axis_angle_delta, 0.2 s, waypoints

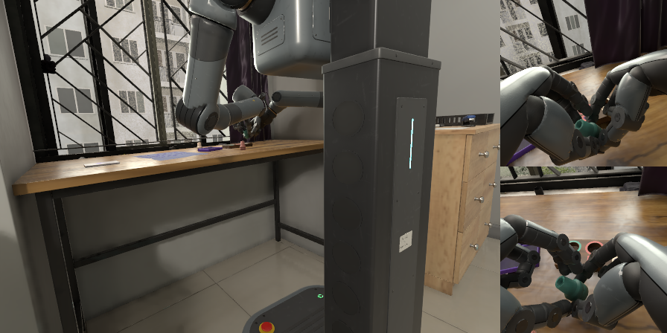R 590 -131 818, -11 65 -75, 98 -3 -17, 9, tips 16 29 123, 25 64 125, 6 45 64, -14 43 56. L 584 -113 843, 26 -45 -85, -96 -9 -25, 28, tips 16 -25 124, 26 -69 125, 6 -69 125, -13 -40 67. Base. Camera -379 471 854, 84 -52 -16, -53 -84 -5

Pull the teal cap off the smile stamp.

right position: 0.0 0.0 0.0; rotation: 0.80 -0.59 -0.11 0.3; gripper: 0.0; thumb: 0.4 2.1 -0.7; index: -0.2 -2.1 -0.8; middle: 0.0 -0.1 0.0; ring: 0.0 -0.1 0.0
left position: 0.0 0.0 0.0; rotation: 1.00 0.07 0.03 0.4; gripper: 2.8; thumb: 0.0 0.0 0.0; index: 0.0 0.1 0.0; middle: 0.0 0.0 0.0; ring: 0.0 0.0 0.0
base: 0.0 0.0 0.0
